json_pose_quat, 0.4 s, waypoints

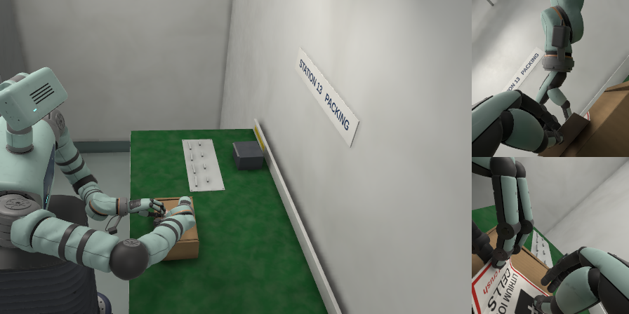R 522 5 102, 10 37 -93, 24 89 38, 14, tips 13 26 104, 18 53 105, 4 53 105. L 443 -8 111, 76 4 -64, -65 6 -76, 0, tips 13 -36 104, 18 -44 104, 4 -45 105. Base. Camera 399 -1019 1123, 21 78 -59, 98 -19 11
{"right": {"position": [0.522, 0.005, 0.102], "rotation": [0.024, 0.129, 0.973, 0.192], "gripper": 0.014, "thumb": [0.013, 0.026, 0.104], "index": [0.018, 0.053, 0.105], "middle": [0.004, 0.053, 0.105]}, "left": {"position": [0.443, -0.008, 0.111], "rotation": [0.320, -0.629, 0.653, -0.275], "gripper": 0.000, "thumb": [0.013, -0.036, 0.104], "index": [0.018, -0.044, 0.104], "middle": [0.004, -0.045, 0.105]}, "base": [0.000, 0.000, 0.000]}

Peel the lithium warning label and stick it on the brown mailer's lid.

{"right": {"position": [0.521, 0.005, 0.099], "gripper": 0.018, "thumb": [0.014, 0.021, 0.105], "index": [0.018, 0.054, 0.106], "middle": [0.004, 0.054, 0.106]}, "left": {"position": [0.443, -0.009, 0.112], "thumb": [0.013, -0.033, 0.105], "index": [0.018, -0.046, 0.105], "middle": [0.004, -0.047, 0.106]}}
